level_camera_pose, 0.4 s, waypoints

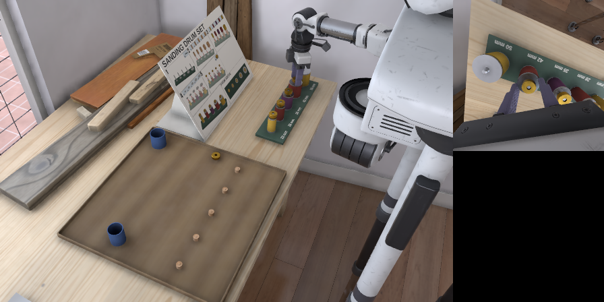R 259 863 1250, 0 100 -1, 14 -1 -99, 40. Base. Camera 952, 1 70 71, 100 -1 0
R565716562500600499514499401040 B500500500

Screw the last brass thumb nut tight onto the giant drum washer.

R561709558500600499517499401040
